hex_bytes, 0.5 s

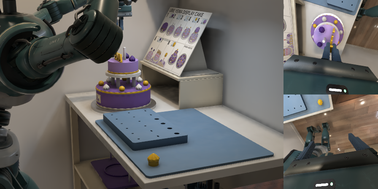R -102 182 1152, 0 100 0, 36 0 -93, 110. L -99 239 1907, 4 99 -10, -93 0 -37, 7. Base. Camera 557, 0 26 97, 100 1 0

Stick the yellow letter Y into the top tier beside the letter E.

800800800800800800000579854A637E68057E5FF3800800800
